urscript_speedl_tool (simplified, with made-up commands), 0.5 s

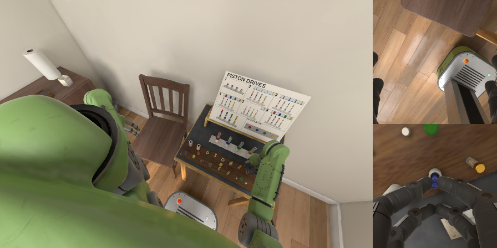R 369 785 214, 0 100 0, -64 0 77, 2, tips 18 -9 147, 18 9 147, -18 6 146, -18 -6 146. L -338 638 365, 0 100 0, 100 0 4, 126, tips 18 74 147, 18 -74 147, -18 -74 147, -18 74 147. Base. Camera 823, 0 84 55, 100 0 0

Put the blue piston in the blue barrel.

right: speedl(in_tool([-0.006, 0.027, -0.123, 0.00, 0.00, 0.00]), a=5)
right: rq_move(255)
right: set_thumb([0.000, 0.000, 0.000])
right: set_index([0.000, 0.000, 0.000])
right: set_middle([0.000, 0.000, 0.000])
right: set_ring([0.000, 0.000, 0.000])
left: speedl(in_tool([0.000, 0.000, 0.000, 0.00, 0.00, 0.00]), a=5)
left: rq_move(0)
left: set_thumb([0.000, 0.000, 0.000])
left: set_index([0.000, 0.000, 0.000])
left: set_middle([0.000, 0.000, 0.000])
left: set_ring([0.000, 0.000, 0.000])
set_base([0.000, 0.000, 0.000])
